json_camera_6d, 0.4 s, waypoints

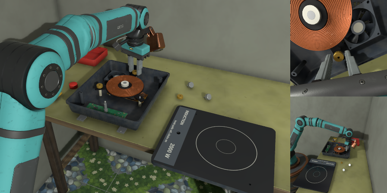R -41 -107 1127, -2 80 60, -78 -38 49, 31. Base. Camera 639, 1 -80 -59
{"arm": {"position": [-0.041, -0.107, 1.127], "rotation": [-0.620, 0.458, -0.637, -0.784, -0.384, 0.488], "gripper": 0.031}, "base": [0.000, 0.000, 0.000]}

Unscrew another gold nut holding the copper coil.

{"arm": {"position": [-0.040, -0.108, 1.127], "rotation": [-0.997, -0.063, 0.055, 0.082, -0.589, 0.804], "gripper": 0.031}, "base": [0.000, 0.000, 0.000]}
